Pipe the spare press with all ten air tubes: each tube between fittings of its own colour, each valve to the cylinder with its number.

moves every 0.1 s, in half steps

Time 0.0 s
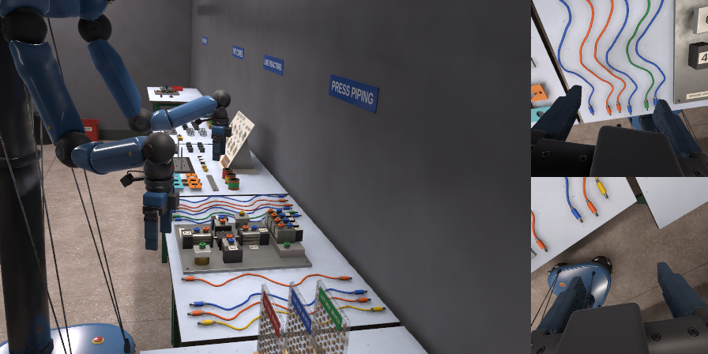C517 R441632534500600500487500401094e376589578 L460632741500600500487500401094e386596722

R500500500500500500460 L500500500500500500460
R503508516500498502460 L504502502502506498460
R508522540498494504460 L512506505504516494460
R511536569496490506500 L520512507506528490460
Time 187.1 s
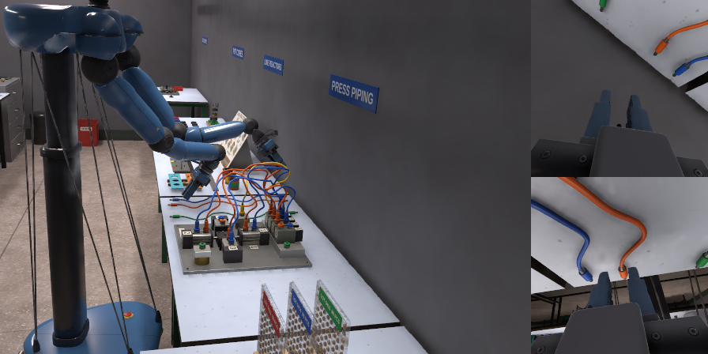C517 R425681752446583485527500404024e409608702 L528651782566574486464548580024e411617772

hold
R500498500
hold
hold
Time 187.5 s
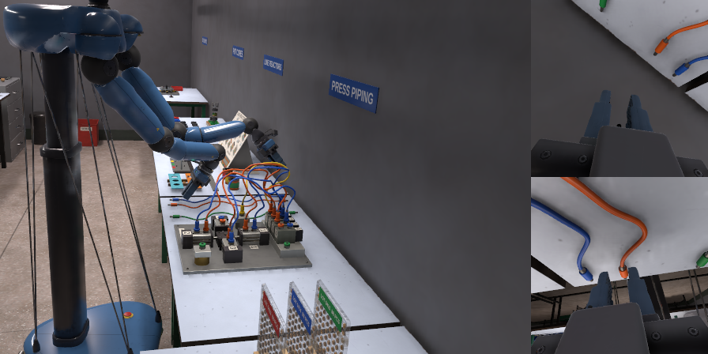C517 R425681753446583485527500404024e409608702 L527650782566574486464548580024e411617772

R482510493
R465520486500500502500
R459526482498498502500
R463524484498498502500
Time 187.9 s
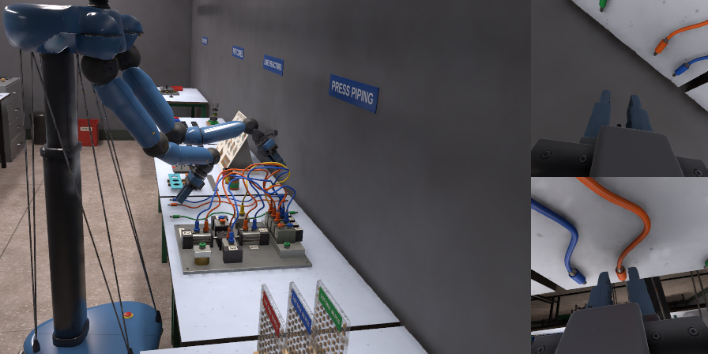C517 R418685750445582484528500404024e405612699 L527650782566574486464548580024e411617772

R472518491
R484514495
R492510498
R494506498
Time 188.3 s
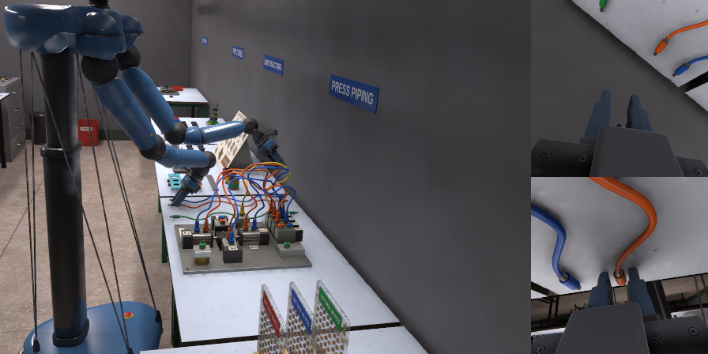C517 R414688749445582484528500404024e402614697 L527650782566574486464548580024e411617772

R496502498
hold
hold
R498500500500500500476
hold
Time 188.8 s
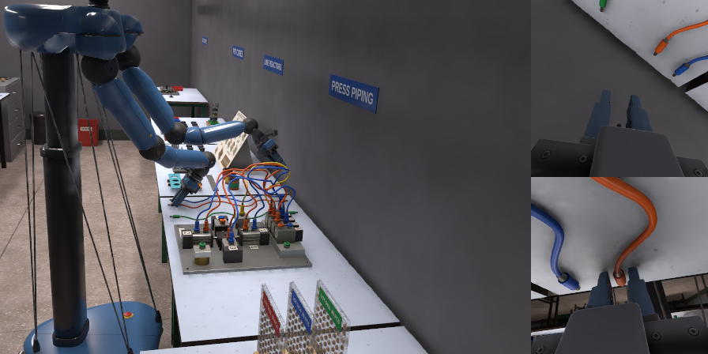C517 R414688749445582484528500404024e402614697 L527650782566574486464548580024e411617772

hold
hold
hold
hold
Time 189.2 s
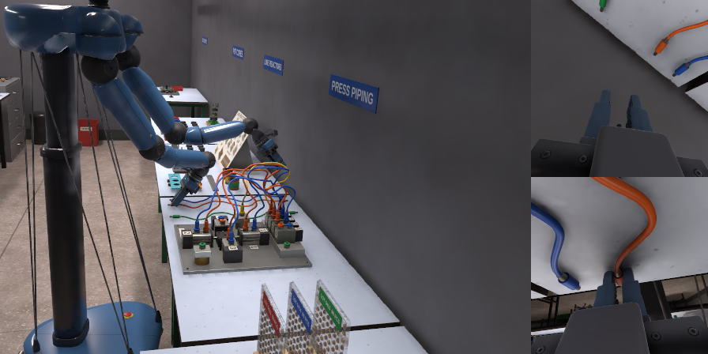C517 R414688749445582484528500404012e402614697 L527650782566574486464548580024e411617772

R504498500
R522484507 L500502500
R536472512506500502500 L500510500504498500500
R526480511524500509500 L504550502522494495500
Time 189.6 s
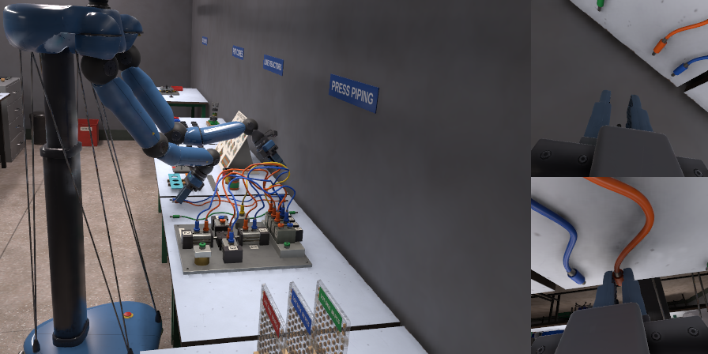C517 R419685751444582488528504404012e405612698 L528653782567573489463546581024e411617772

R508494506541500516500 L508590502540494492500
R496498498549500518500 L504606498552500490500
R494496494549500514500 L500600498560508491500
R492496494542500510500 L496578498554514494500
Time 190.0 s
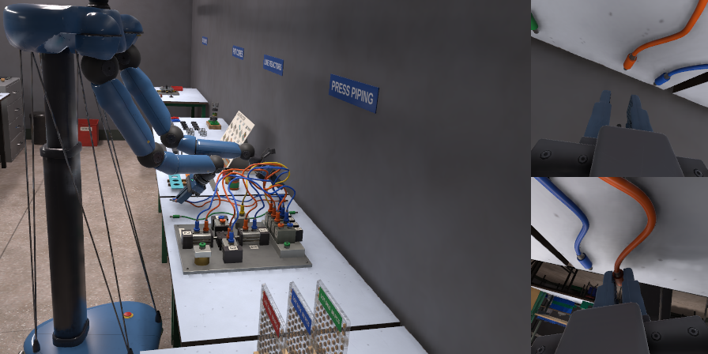C517 R418684750435574516525541412012e403619687 L528675782572568516468513594024e408619766

R492498494530502507500 L494552498540516498500
R496500498514502503500 L496528500522510499500
R500500500504500500500
hold
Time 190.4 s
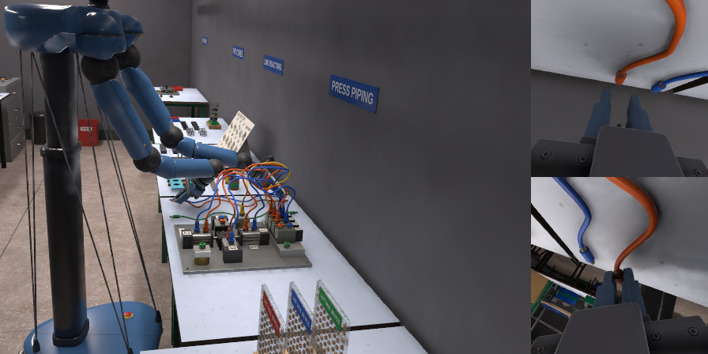C517 R418684750434571524524550417012e401621682 L528680782574564520474500596024e408619764

R498498500
hold
hold
R500500500 L504510502
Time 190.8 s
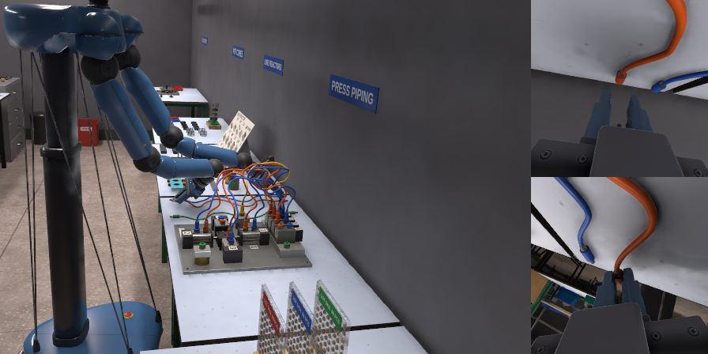C517 R417684750434571523524550417012e400621683 L528680782574564520474500596024e408619764

L510522502
L514526501498498500500
L514524501
L510518500
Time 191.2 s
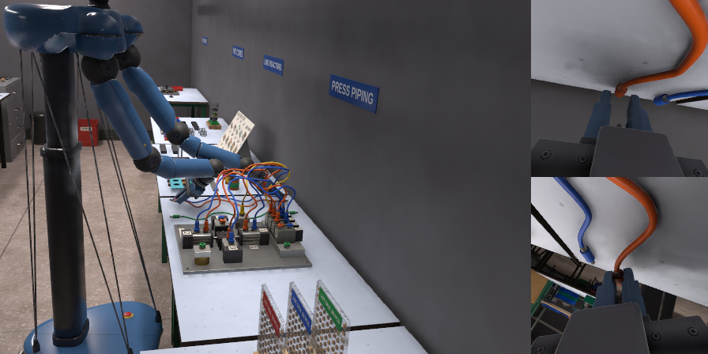C517 R418684750434571523524550417012e401621683 L531686782574564521473500596024e414615765

L506514500
L504510502
L502504502
L500502500
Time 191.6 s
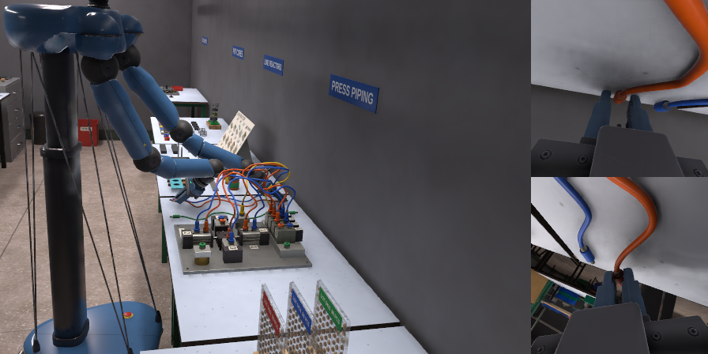C517 R418684750434571523524550417012e401621683 L532688783574564521473500596024e418613765

hold
hold
hold
L500500500500500500476
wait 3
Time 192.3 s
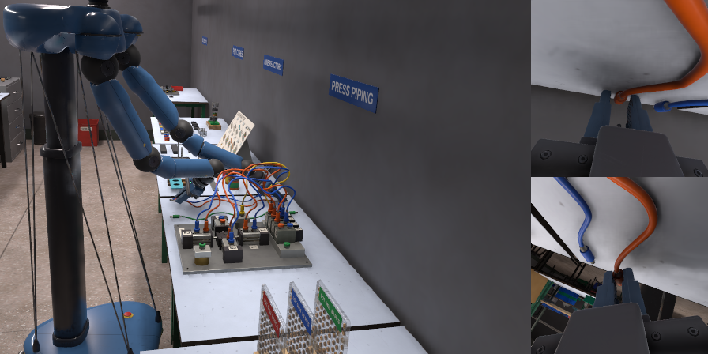C517 R418684750434571523524550417012e401621683 L532688783574564521473500596018e418613765

hold
hold
R502498500 L498496500
R510490498506500496500 L492482496496496500500
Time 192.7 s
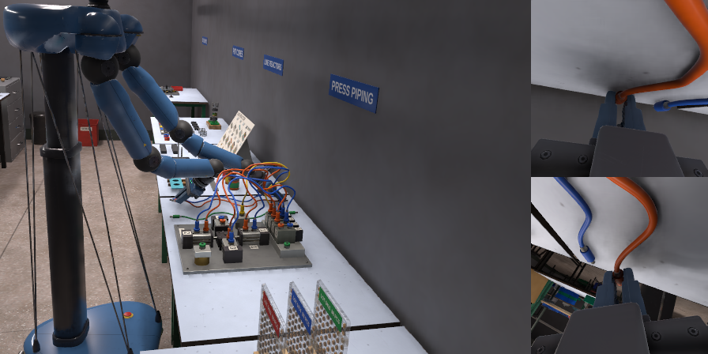C517 R418683750434571524524550417012e401621683 L531687783573565521472501596012e418613765

R524476495516498493500 L484466491488490501500
R549446486533496483500 L477462479474480503500
R569420477547496474500 L475466469462470502500
R570408465549496468500 L470470457456466504500
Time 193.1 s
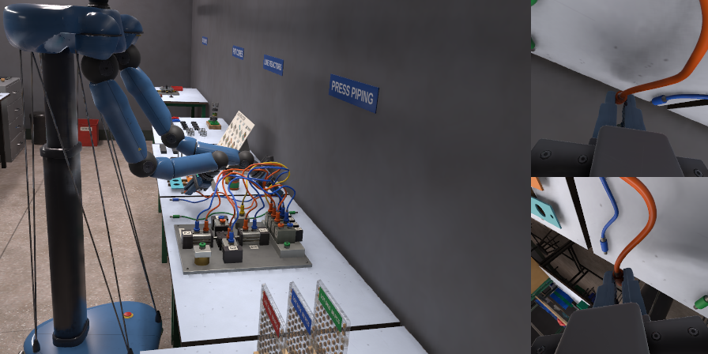C517 R430670746445572542536566434012e398624675 L526679777569571518455521587012e409619764

R566404457548494462500 L464468446452466508500
R558404450542496456500 L457464434447466512500
R552406444538498454500 L451462424447464514500
R555410436532504455500 L444460417449466516500
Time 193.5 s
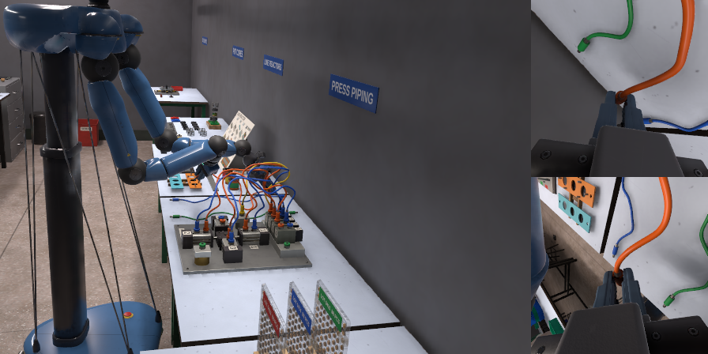C517 R443649734468571563560566455012e392628665 L516671762558581506432545558012e403622761

R559414430526510459500 L442460415453470518500
R561420425522512463500 L443464421461474518500
R563426421520514465500 L447468430467476519500
R562430417515518469500 L451474440471480519500
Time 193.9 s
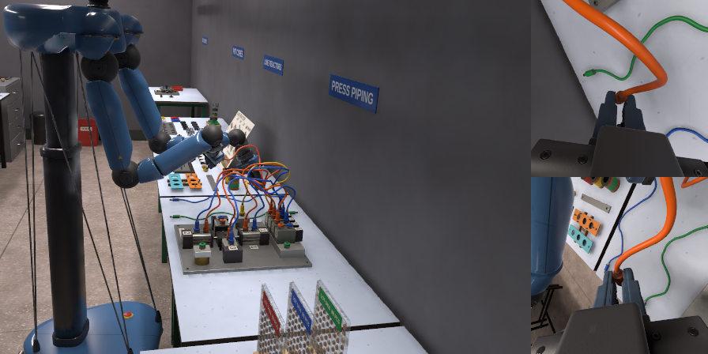C517 R456632716495565576573554458012e389629658 L503664746547588492417547530012e398624758

R560432412513518471500 L454476448475484517500
R556436408511516470500 L456478452477486515500
R552438404509516470500 L458478452479486515500
R548442398505516470500 L460478456481486515500
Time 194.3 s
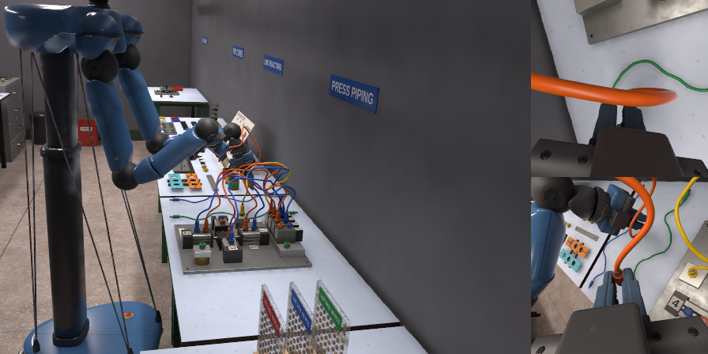C517 R467618695519558579578540452012e390629653 L493659735537591482409540513012e395625757

R545444394503514470500 L462480456483488513500
R543450390501512470500 L464482456483490513500
R541456388499512470500 L464482456483490513500
R539462386497512472500 L464482454483492511500
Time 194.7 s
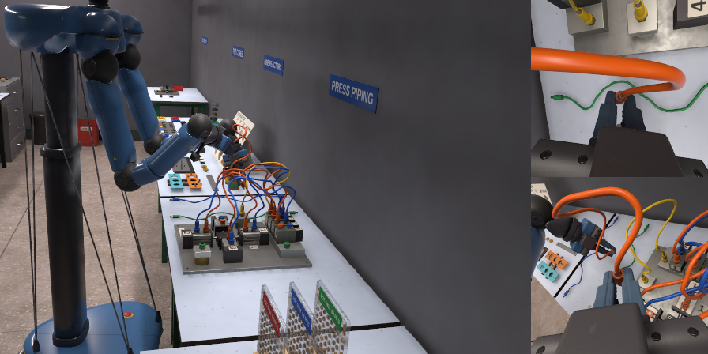C517 R476607671539551577580522445012e394628646 L485654725530592473405531500012e393626756

R541468384495510474500 L466482450481492511500
R545480384495508474500 L468482447481492513500
R553492386493506476500 L468484443481492513500
R565510393493502482500 L471488439480492511500
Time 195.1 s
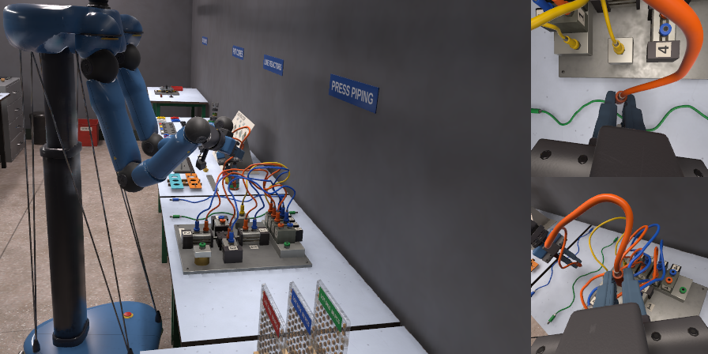C517 R486604645551546572580504440012e400625637 L477651713524590462403521490012e392626754

R574528405493500486500 L475490435478492511500
R581548429490496492500 L479490433478492511500
R586566454490492498500 L481492433478494509500
R583584480492488502500 L483494435480494509500
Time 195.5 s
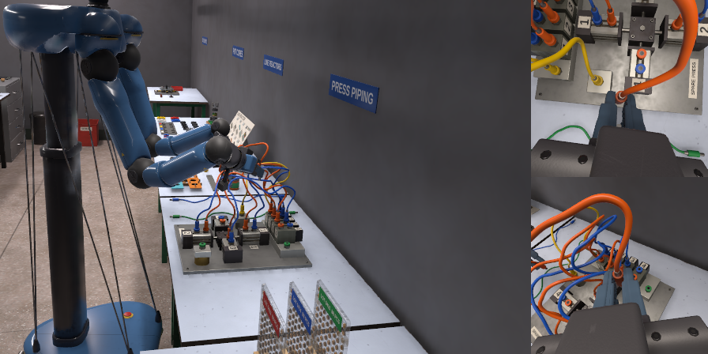C517 R503616631550548573584497445012e410618628 L472649698519584449402511482012e390627752

R576594505492486506500 L485496437480492509500
R563600527490482510500 L487496439482494509500
R552604542490480510500 L489500441482494509500
R543598562492484508500 L497522438486496505500
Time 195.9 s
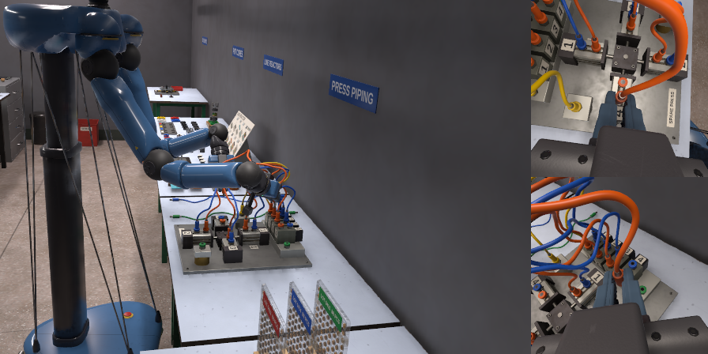C517 R517638637536555576591499458012e422610627 L470649685516578439403501476012e390627750

R535588574494490506500 L503548438492498504500
R527568565 L508554448
R520548551 L508548462
R509534528498500500500 L505538480
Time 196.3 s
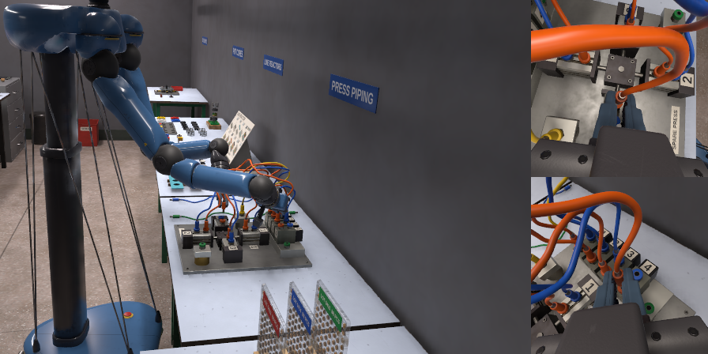C517 R522651650532557576592500461012e428607632 L471661674515577437403499476012e391626747

R502526510 L500530494
R500520502 L500520500
R498516502 L500516502
hold
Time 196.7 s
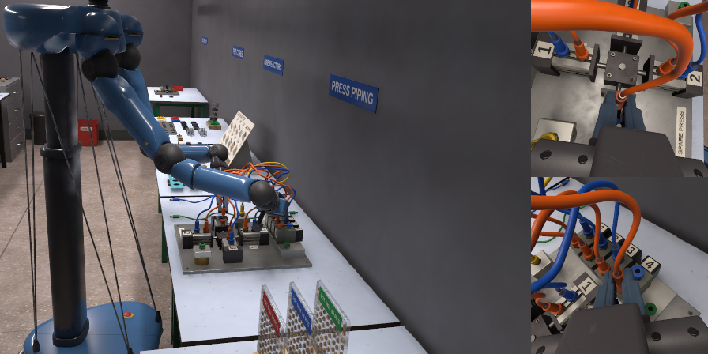C517 R522655650533557575592499461012e429606633 L471665674516577438403500476012e391626747

R500504500
R500500500
hold
L498500500
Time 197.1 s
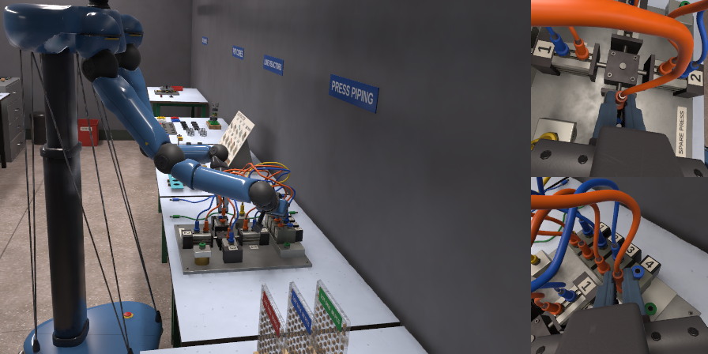C517 R522656650533557575592499461012e429606633 L471665674516577438403500476012e391626747

R500504500 L498504500
R500508500500502502500 L496508502
R500508500 L496512502
R498510500500500500500 L498512500
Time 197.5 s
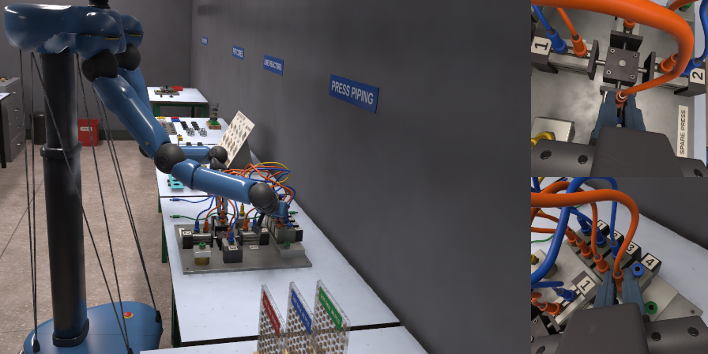C517 R522657650533557575592500460012e430606633 L471667674516577438403500475012e390626747

R500510500 L500510500
R500510498498500500500 L500510500502500500500
R498510498498500502500
L500508500
hold
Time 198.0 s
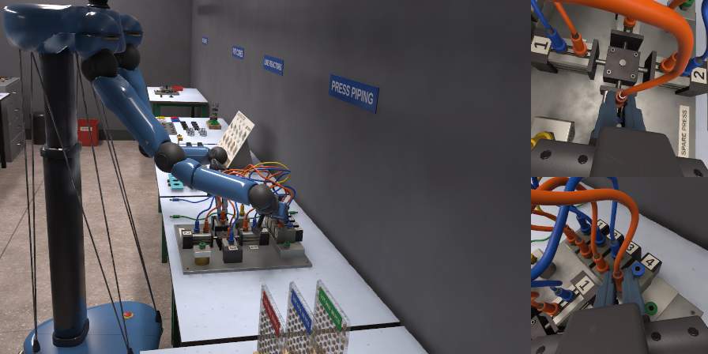C517 R523658650533557575592499460012e430606632 L471668674516576437403500475012e390626747

hold
R498516498 L500516500
R498524498496500504500 L500524500504500502500
R498530498494500504500 L500532502506500502500
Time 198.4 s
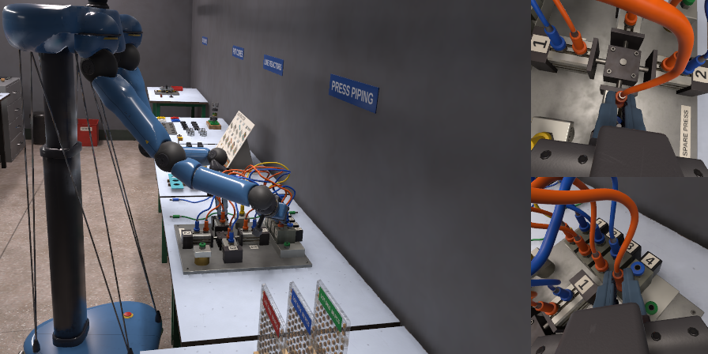C517 R523659650533557575592499460012e431605632 L471669674516576437403501475012e390626747

R498536498494500506500 L498536502508500502500
R498544496494500508500 L500544502510500504500
R498548496492500508500 L500550502512500507500
R498548496 L500550502
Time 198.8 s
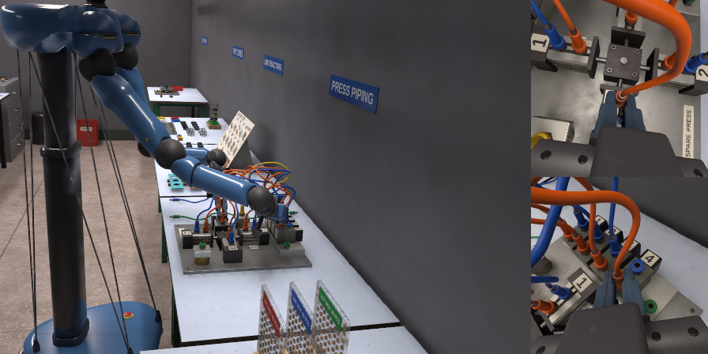C517 R522660650534558574591498460012e432603632 L471670674518577438403502475012e391626747

R500544498 L500544502510500508500
hold
hold
R500526500496500506500 L500526502506500506500
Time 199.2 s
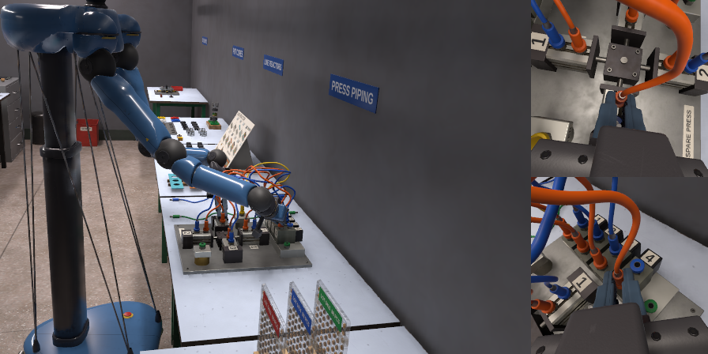C517 R522660650534558574592498460012e432603632 L471670674517576438403501475012e391626747

R500512500500500506500 L500512500502500504500
R500500500502500504500 L500502500500500504500
R500492500504500500500 L500492498500500502500
R500490502 L498490498
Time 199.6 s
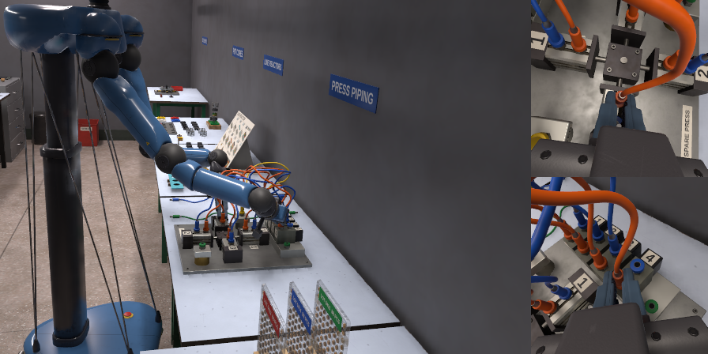C517 R522660650533557575592500460012e430606632 L471670674516577438403499475012e390627747

L498490498498500498500
hold
hold
R496496502500500500500 L496498502500500500500
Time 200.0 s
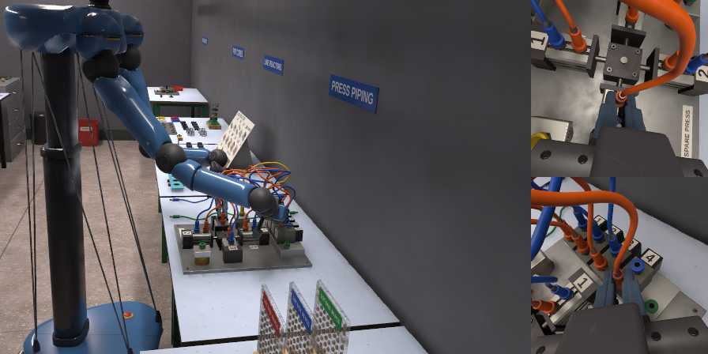C517 R523660650533557575592500460012e430606632 L471670674516577438403500475012e390626747

hold
hold
hold
R498496502500500500500 L498498502
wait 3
R498498500500500500512 L498498502500500500512
hold
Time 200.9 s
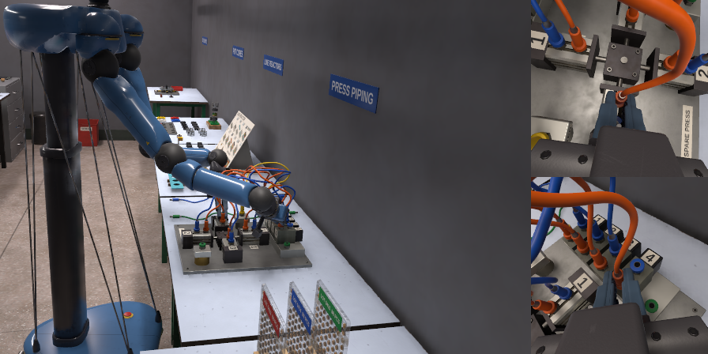C517 R523660650533558575592500460012e430606632 L471670674516577438403500475012e390626747

hold
hold
hold
L498500500
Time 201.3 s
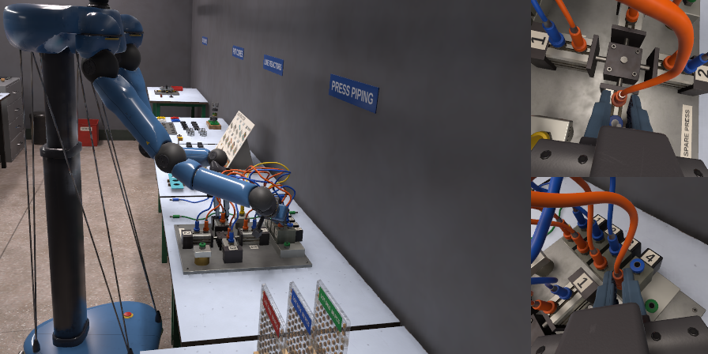C517 R523660650533558574591500460012e430606632 L471670674516577438403500475024e390626747

hold
hold
R498500500
R493486486502500498500 L497482512498500500500
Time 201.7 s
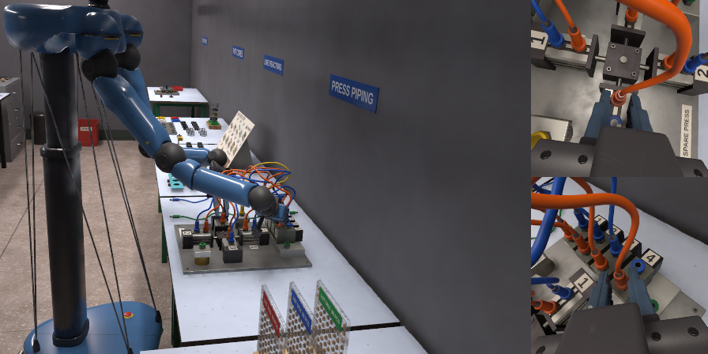C517 R522660650533558575592500460024e430606632 L470670674516577438403500475024e390626747

R486466463504500498500 L493456530
R477448441 L488432548
R469432427 L481414559
R463424420 L479404565
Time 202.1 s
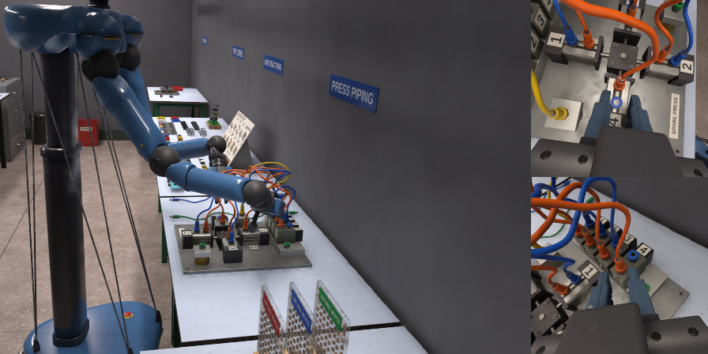C517 R517649638533556575591500459024e426608628 L468656684516576437403500475024e387628751

R463424418 L481404567500502500500
R486420453500500504500 L497430564502504494500
R518410511500504508500 L519472559507506488500
R534406552500506510500 L534498557511506484500
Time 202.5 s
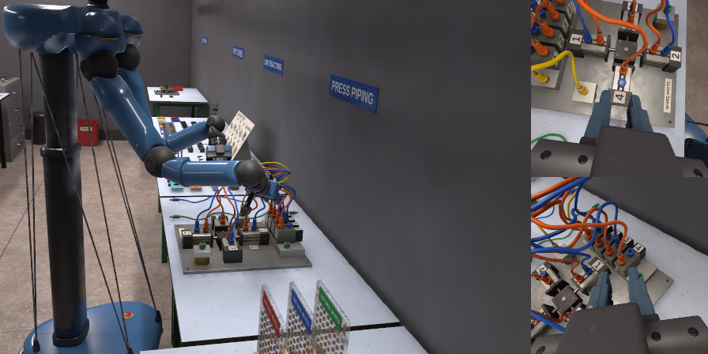C517 R514631629533558575591502458024e426606624 L468642698519577439403505477024e386628754

R533408567500506510500 L538506558511508482500
R527410575499506512500 L538506558513508483500
R520416583499506512500 L536504556513508483500
R514428591499504512500 L536504554513508483500
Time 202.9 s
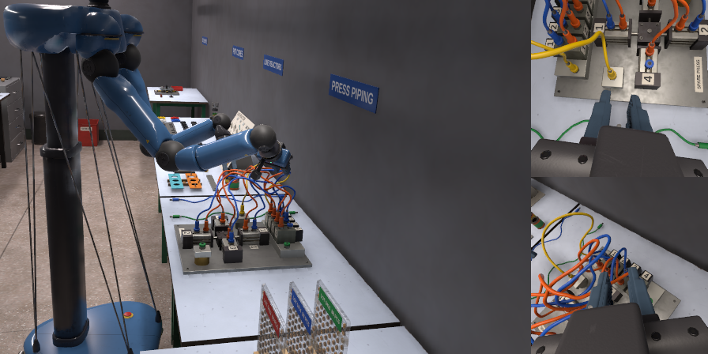C517 R521611646531561573588510454024e432603630 L477643711525579444403520484024e389627757

R512438597499504512500 L540506554515508483500
R508450604499504514500 L542506554517508485500
R503462612499502514500 L542504552515508485500
R499476616499500516500 L542504554515510485500
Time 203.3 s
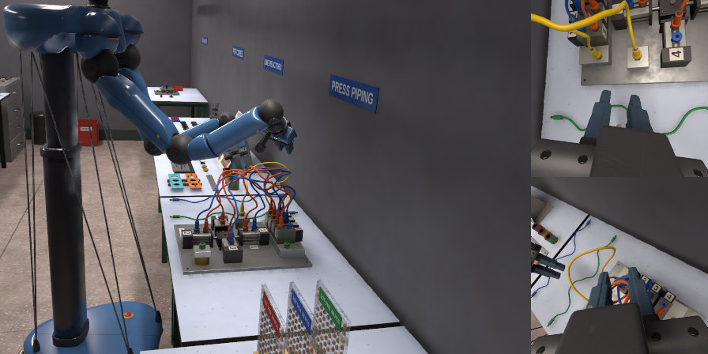C517 R523600669527565571585519451024e438600640 L486644722532581451406533494024e393626758

R493486618497500518500 L542504552515510485500
R489498618495500518500 L540504550517508485500
R485510615493500520500 L540502548517508485500
R479522611491500522500 L540502548517510485500
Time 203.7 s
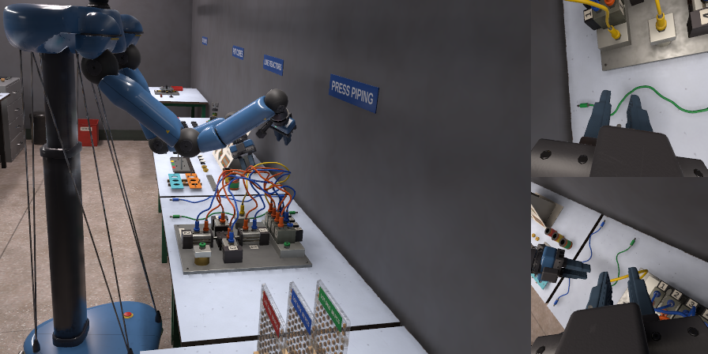C517 R522600695517571569582529450024e442597654 L495645733538582458410544505024e398624760

R473532609491500522500 L540502550519510487500
R467542605489500524500 L540500550519510487500
R464552599485500525500 L538500550519512487500
R458560592483500525500 L536500550519512487500
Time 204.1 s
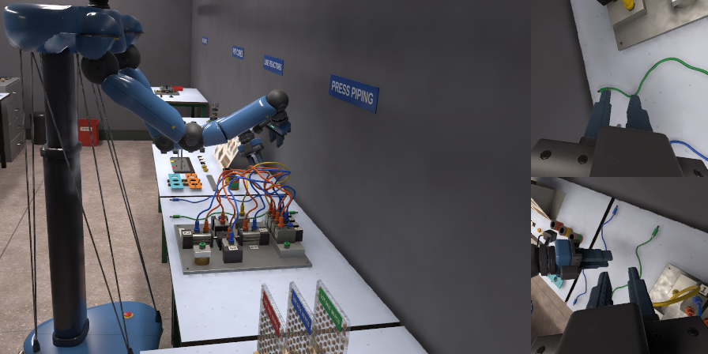C517 R515609719503578562575539447024e442595668 L504645744543583466417552520024e403622762

R450566586481502527500 L534500552521512487500
R445570576479504527500 L534498554520512489500
R439574567477504529500 L532498555520512489500
R433578559475504529500 L532496555522512489500
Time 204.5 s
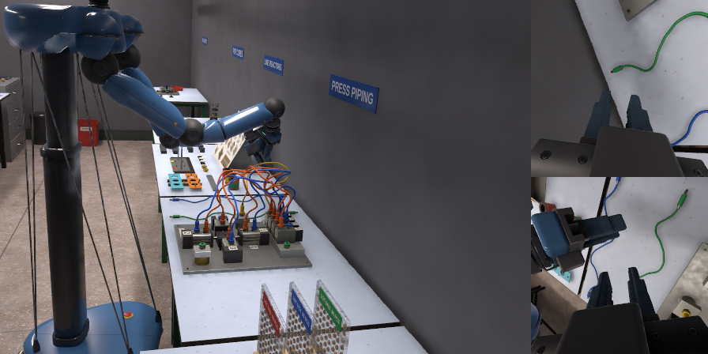C517 R503625736486586549564546438024e439594680 L512645756548584474424555536024e408619765

R428578553473506527500 L530498555524514489500
R432568541475506523500 L526496549520512491500
R447550526481504519500 L516498537516508495500
R467530513489504512500 L509498520510506496500
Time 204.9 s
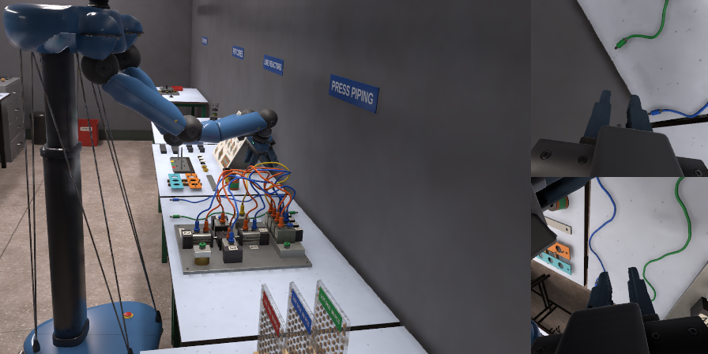C517 R489640746471590534553544428024e436593689 L518645767552584482432553550024e411617767

R486510505496502504500 L504498506
hold
R500498498
hold
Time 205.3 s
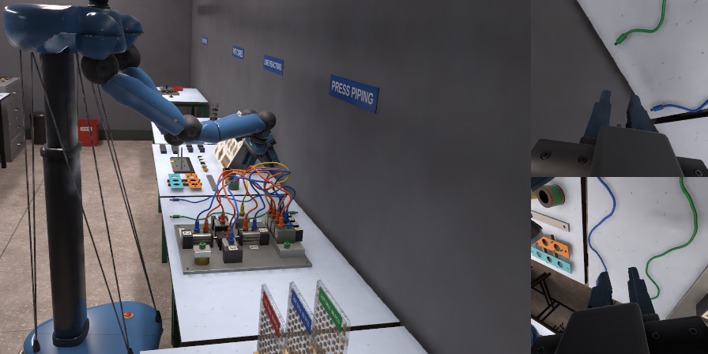C517 R488641747470590532552544427024e435593689 L519645768552584483433553552024e412617768

hold
hold
hold
R500498498
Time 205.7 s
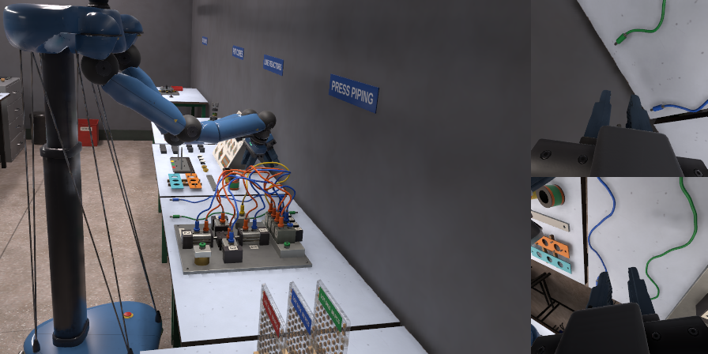C517 R488641747470590532552544427024e435593689 L519645768552584483433553552024e412617768

hold
hold
hold
B498503498
B492510492
